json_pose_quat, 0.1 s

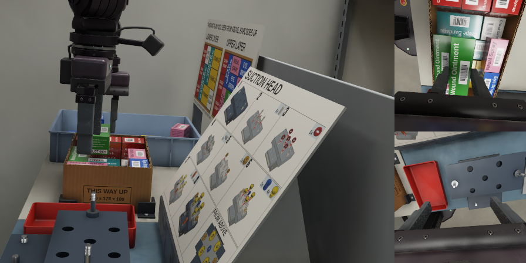R 408 -348 220, 0 0 -100, 0 -100 0, 110. L 394 1 157, 1 0 -100, 100 6 1, 39. Base. Camera 491 -1118 409, 10 97 -22, 99 -8 9
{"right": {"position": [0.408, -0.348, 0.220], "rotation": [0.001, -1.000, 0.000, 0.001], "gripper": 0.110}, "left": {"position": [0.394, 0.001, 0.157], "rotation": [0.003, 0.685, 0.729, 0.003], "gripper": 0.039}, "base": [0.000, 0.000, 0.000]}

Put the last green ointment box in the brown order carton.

{"left": {"position": [0.394, 0.000, 0.131], "rotation": [0.004, 0.685, 0.729, 0.003], "gripper": 0.033}}
